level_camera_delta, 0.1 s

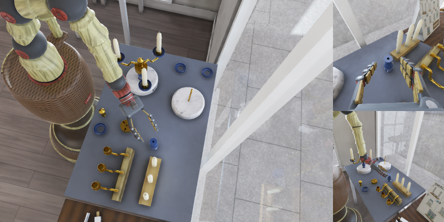R -34 1138 375, 49 59 -64, -79 0 -61, 77. Camera 1247, 4 92 39, 100 -5 0

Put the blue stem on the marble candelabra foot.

R511529487500500500500
